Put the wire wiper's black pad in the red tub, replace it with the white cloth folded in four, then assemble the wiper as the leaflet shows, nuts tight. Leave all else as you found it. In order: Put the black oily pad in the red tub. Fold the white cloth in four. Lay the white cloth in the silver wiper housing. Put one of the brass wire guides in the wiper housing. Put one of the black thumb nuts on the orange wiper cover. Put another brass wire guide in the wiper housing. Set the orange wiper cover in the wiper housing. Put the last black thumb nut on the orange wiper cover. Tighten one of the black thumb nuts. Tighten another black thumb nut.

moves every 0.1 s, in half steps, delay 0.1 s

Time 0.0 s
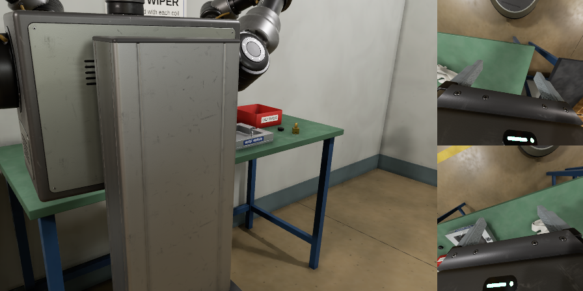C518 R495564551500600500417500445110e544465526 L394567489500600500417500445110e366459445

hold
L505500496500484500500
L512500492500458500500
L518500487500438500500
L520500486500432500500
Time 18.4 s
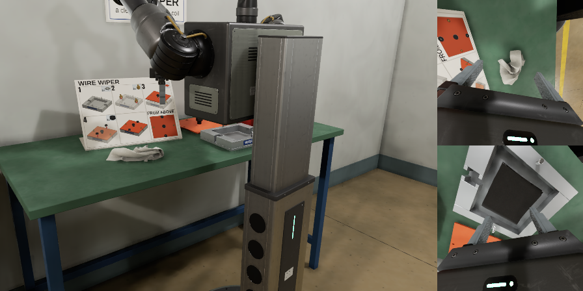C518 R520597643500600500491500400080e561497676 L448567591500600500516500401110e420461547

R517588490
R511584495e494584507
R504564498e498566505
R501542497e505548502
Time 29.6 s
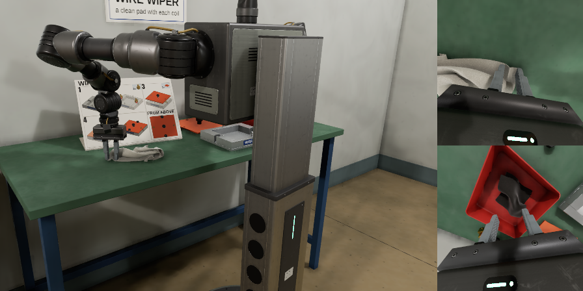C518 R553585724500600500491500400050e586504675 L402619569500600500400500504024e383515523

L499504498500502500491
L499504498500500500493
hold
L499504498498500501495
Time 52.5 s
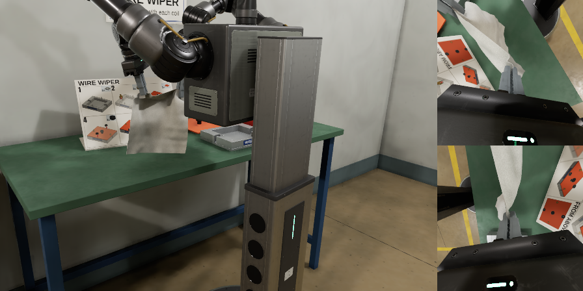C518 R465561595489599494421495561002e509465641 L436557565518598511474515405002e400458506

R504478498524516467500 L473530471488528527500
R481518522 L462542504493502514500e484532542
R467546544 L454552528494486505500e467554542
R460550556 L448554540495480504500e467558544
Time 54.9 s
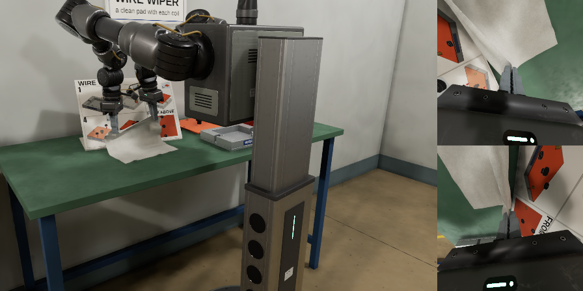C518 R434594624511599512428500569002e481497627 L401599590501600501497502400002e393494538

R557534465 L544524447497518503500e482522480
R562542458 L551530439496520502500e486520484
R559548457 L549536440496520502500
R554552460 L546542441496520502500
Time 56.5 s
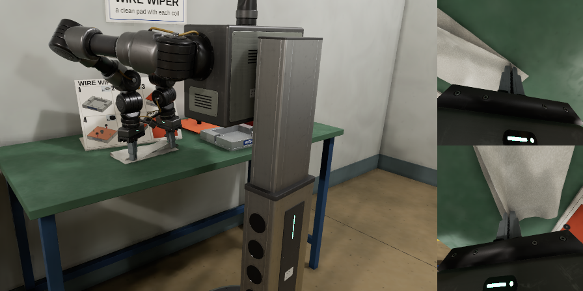C518 R455617604512599512429500570002e481512631 L423619568501600501467501406002e388511534

L483504483
L485502487
L486502489500498500500
L490502492
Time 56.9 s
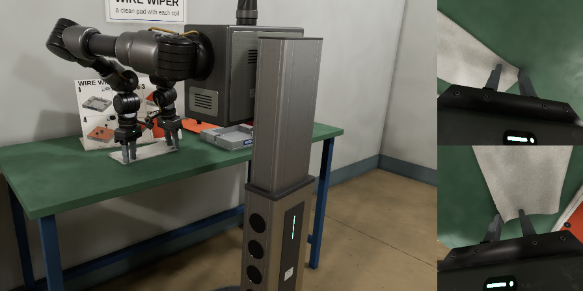C518 R456617605512598513429500571036e481512631 L419619565500600500466500406035e387510532

hold
hold
hold
R500472500 L500472500500498500521
R500440500 L500440500
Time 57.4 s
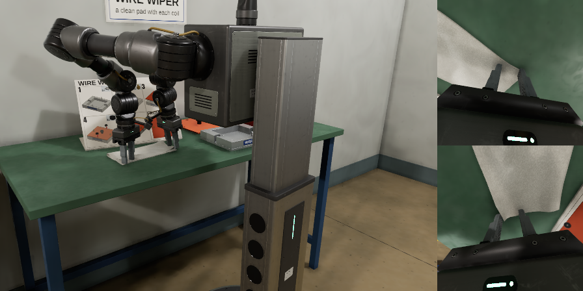C518 R456617605512598513429500571036e481512631 L419619564500600500467500406035e386510530

R500406500 L499410503
R509398500 L503402503500498500500
R533406514496500502500 L504406509500486500500e512424488
R559426528494500505500 L505420520498470501500e518430501
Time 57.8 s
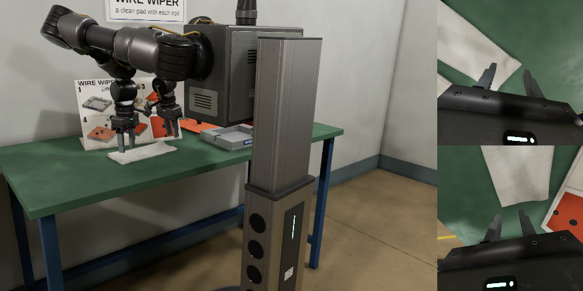C518 R456603605512598513429499571036e483501633 L418605564500600500467500405056e386499527

R585452545493500508500 L505444526498446501500
R599474551491500509500e593468591 L508468532498428501500
R604484553489500510500 L507484530500416500500
R605486551488500508500 L508490532500412500500
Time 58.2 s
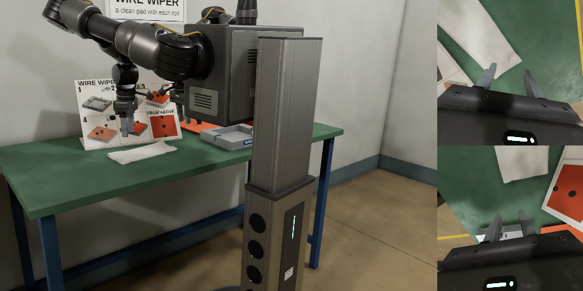C518 R470592612507599508429499570036e497492647 L419593568500600500498500400056e389490527

R604486549490500507500 L506492532500412500500
R599488547490500507500 L509494533500412500500
R568492532494500505500 L508494536500412500500
L508494536500412500500e511502524
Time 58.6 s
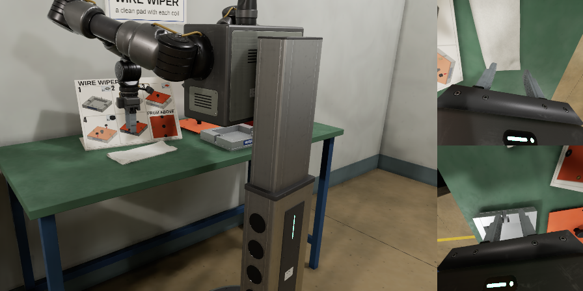C518 R489589621501600501429500570036e520490663 L421591575500600500553500415056e391491532

L507492534502412499500
L504494531502412499500
L506494532501412502500
L510492535499412503500
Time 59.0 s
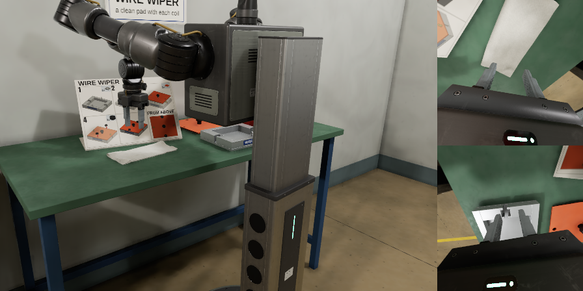C518 R493589623500600500429500570036e525490666 L422590581501600500591500458056e393492536

L511492539500412500500
L511492537500412500500
L507494534500412500500e513506523
L505498529500414500500e515506524
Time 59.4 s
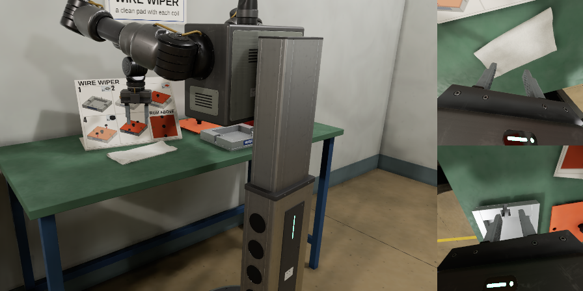C518 R493589623500600500429500570036e524490666 L424589588500600500599500515056e395494541

L506502528500416500500
L507510525500424500500
L507522519501450502500
L501532513
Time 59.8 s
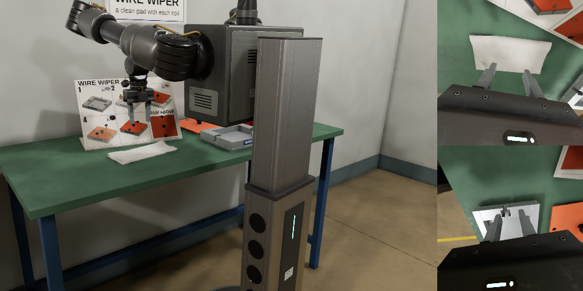C518 R493589623500600500429500570036e524490666 L425589594501600500577500564056e397496545

L501526506
hold
hold
hold
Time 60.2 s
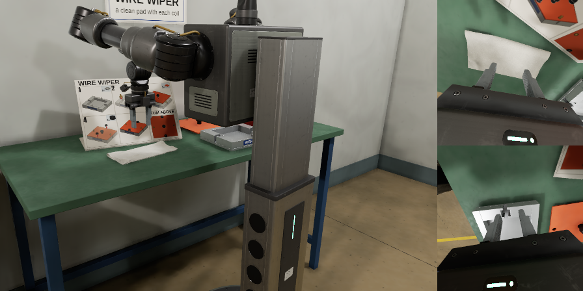C518 R493589623500600500429500570036e525490666 L425594596500600500570500571056e398500547

hold
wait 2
L502500499
hold
hold
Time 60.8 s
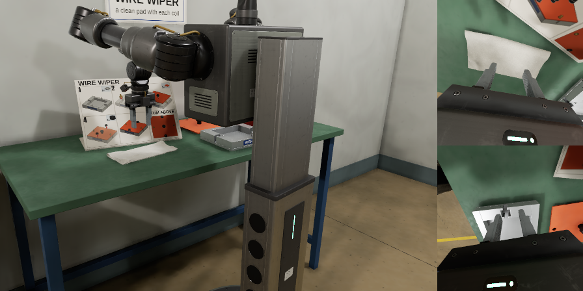C518 R493589623500600500429500570036e525490666 L425594595500600500570500571056e398500547

hold
R462500485500526500520 L471496465500500500488
R423498467500552500500e429496460 L442494428
R392498453500568500500e406498444 L419490401
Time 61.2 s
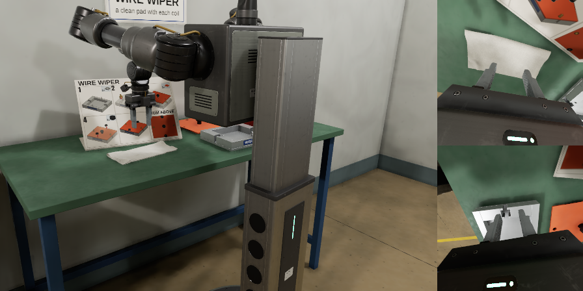C518 R492589623500600500432500573040e523490665 L425593594500600500571500571056e397500546

R385496447500570500500e411500442 L415492396
R389498450501570502500 L419490401
R396496456501570502500 L423490406
R398498457501570502500 L426490407e466494388
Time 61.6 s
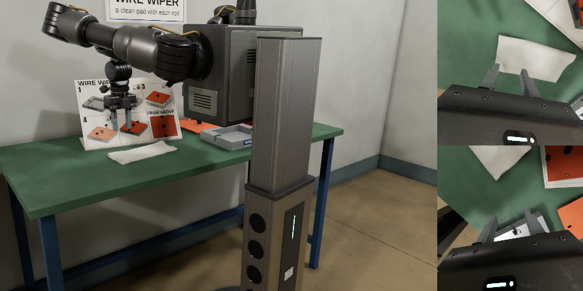C518 R471588614501600500471500596056e506490655 L409592575500600501570500571044e386498525

R396498456501570502500 L423490406e474490386
R392498453501570502500 L420492403
R392498453501570502500 L420492403
R393498455500572500500 L422492402
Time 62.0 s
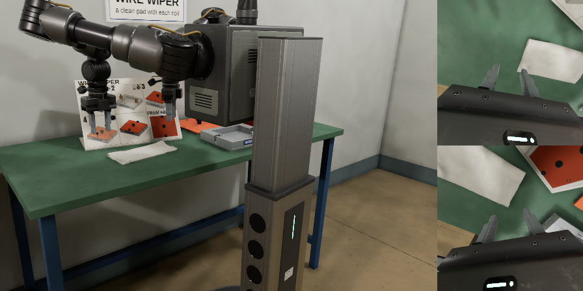C518 R451588605500600500517500599056e492493642 L395590558500600500571500571044e380497503

R396500456500570500500 L428490412
R406506460501564502500 L452494439
R422516465501554502500
R450528481501534502500
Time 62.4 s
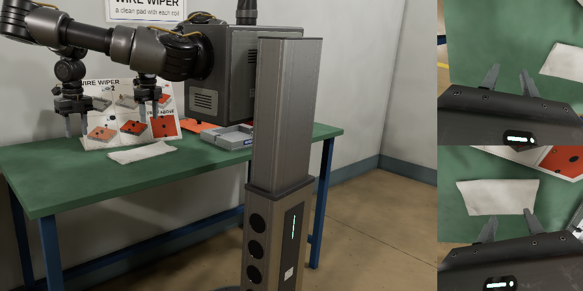C518 R431588597501600500559499581056e480499627 L381589541500600501570500571044e379498484

R475534494501516502500
R495526503
R500512500
hold
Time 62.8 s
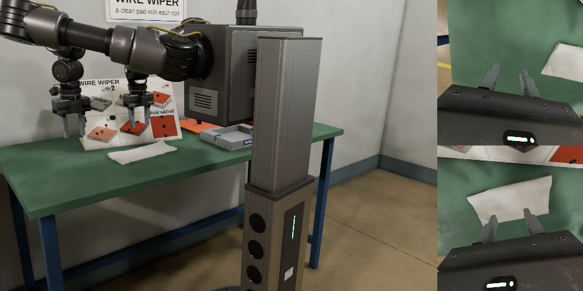C518 R424594594501600500571499570056e476504619 L381589541500600500571500571044e379498484

hold
hold
hold
hold
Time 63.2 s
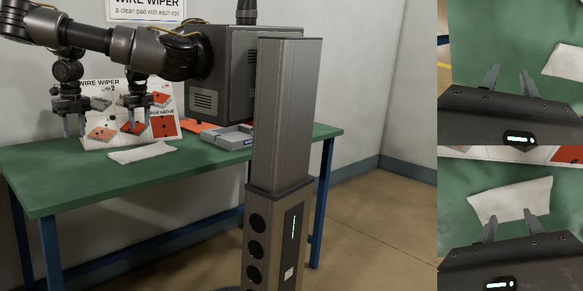C518 R424594594500600500571500571056e476505620 L381589540500600500571500571044e379498484

R502498504 L501498502
hold
hold
hold
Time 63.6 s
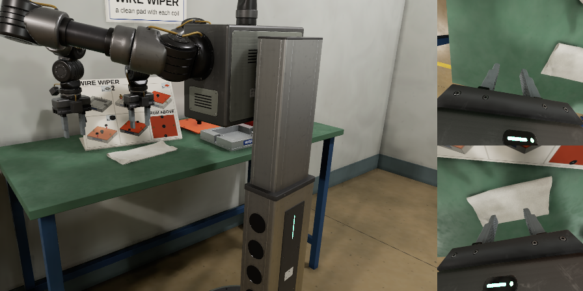C518 R424594594500600500571500571056e476504620 L381588541500600500571500571044e379498484

R509544491500502500500
R517590483500504500500
R518622483
R509616491
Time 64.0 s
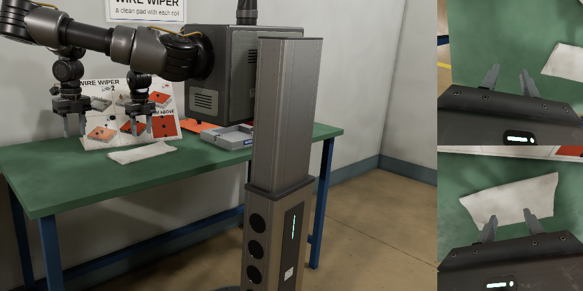C518 R426604592500600500572499570056e476510620 L381588541500600500571500571044e379498484

R504590498
R502558499
R500524500
hold
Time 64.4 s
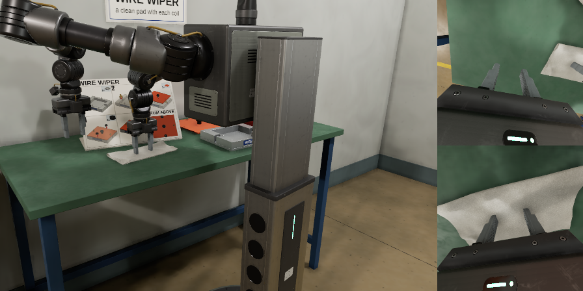C518 R427619592500600500572500569056e475523618 L381588541500600500571500571044e379498484

hold
hold
hold
R501506502500498500490
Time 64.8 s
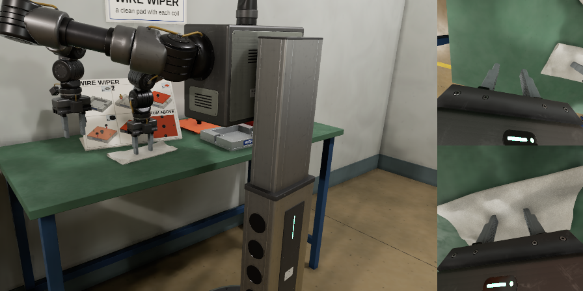C518 R427619592500600500572500569056e475523619 L381588541500600500571500571044e379498484

R501506502500496500490
R501506502500498500490
R500506500499502498490
R500506500499504498490
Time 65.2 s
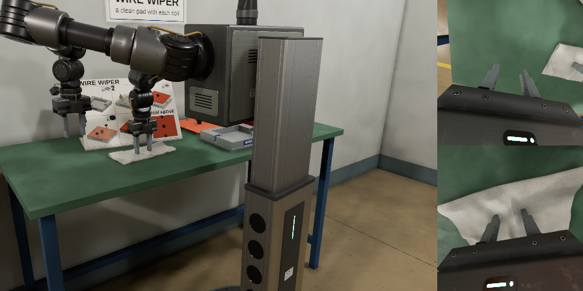C518 R427619592500600500571500570045e475523619 L381588541500600500571500571044e379498484

R502506499500502500490
R503506501500500500490
R503506501500500500490
R501506502500500500490
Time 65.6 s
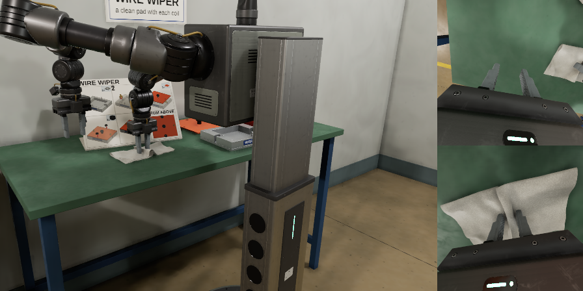C518 R427619592500600500572500569020e475523619 L381588541500600500571500571044e379498484

R500506500500500500490e498496496
R501506502500500500491
hold
R503506501499500498495
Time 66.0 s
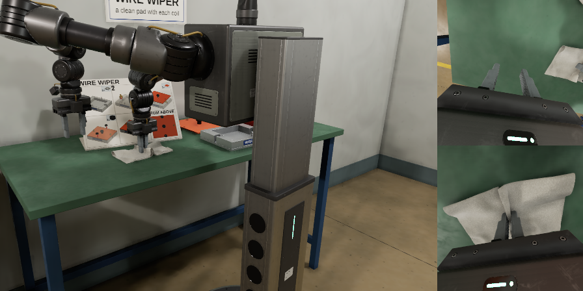C518 R427619592499600500572500569007e475522618 L381588541500600500571500571044e379498484

hold
hold
hold
R503464501
R500424500
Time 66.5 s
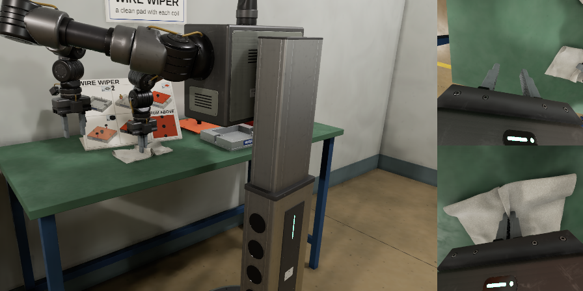C518 R427619592500600500572500569003e475522618 L381588541500600500571500571044e379498484

R498390501
R501388497
R502386499
R502388499e513412499
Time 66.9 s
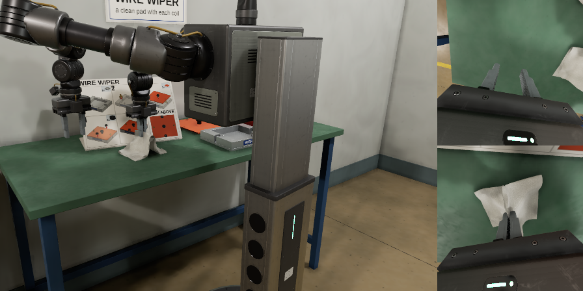C518 R427600592500600500572500569003e476510621 L381588541500600500571500571044e379498484

R513392505e522404505
R532398512e533404520
R564422523500502500500e548418546
R590448533500504500500e560436567
